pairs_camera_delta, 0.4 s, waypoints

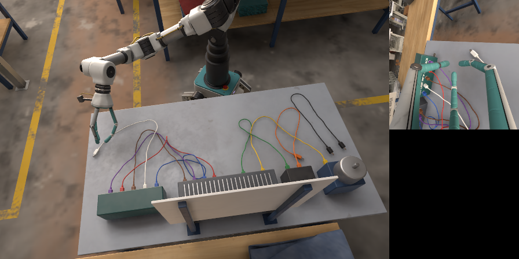R -399 44 1066, -14 96 26, 22 -23 95, 28, tips 0 -21 200, 18 11 199, -18 10 200. Base. Camera 1039, -6 -49 -87

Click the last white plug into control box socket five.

position x=-44 y=+21 z=+62 rotation rx=+2.3 ry=+4.4 rz=+7.0 grip=-1 thumb thumb_x=+0 thumb_y=+0 thumb_z=+0 index index_x=+0 index_y=+0 index_z=+0 middle middle_x=+0 middle_y=+0 middle_z=+0 | base forward=+0 left=-1 turn_left=+0.1
